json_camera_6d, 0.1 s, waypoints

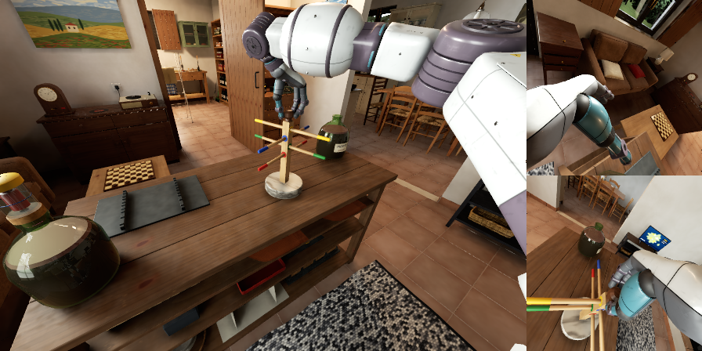R 92 -229 694, 0 84 54, 92 -21 33, 32, tips 21 31 153, 34 82 154, 10 85 155. L -692 79 183, -2 -4 100, 93 -37 0, 119, tips 21 14 152, 30 -130 154, 6 -130 154. Base. Camera 525, 0 -84 -55
{"right": {"position": [0.092, -0.229, 0.694], "rotation": [-0.394, -0.499, 0.772, 0.919, -0.209, 0.333], "gripper": 0.032, "thumb": [0.021, 0.031, 0.153], "index": [0.034, 0.082, 0.154], "middle": [0.010, 0.085, 0.155]}, "left": {"position": [-0.692, 0.079, 0.183], "rotation": [-0.374, -0.926, -0.048, 0.927, -0.375, 0.001], "gripper": 0.119, "thumb": [0.021, 0.014, 0.152], "index": [0.030, -0.130, 0.154], "middle": [0.006, -0.130, 0.154]}, "base": [0.000, 0.000, 0.000]}

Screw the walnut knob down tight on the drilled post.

{"right": {"position": [0.092, -0.229, 0.694], "rotation": [-0.555, -0.451, 0.699, 0.832, -0.298, 0.468], "gripper": 0.041, "thumb": [0.021, 0.028, 0.153], "index": [0.034, 0.089, 0.154], "middle": [0.009, 0.089, 0.154]}, "left": {"position": [-0.691, 0.078, 0.183], "rotation": [-0.377, -0.925, -0.048, 0.926, -0.378, 0.001], "gripper": 0.119, "thumb": [0.021, 0.013, 0.152], "index": [0.030, -0.130, 0.154], "middle": [0.006, -0.130, 0.154]}, "base": [0.000, 0.001, 0.000]}
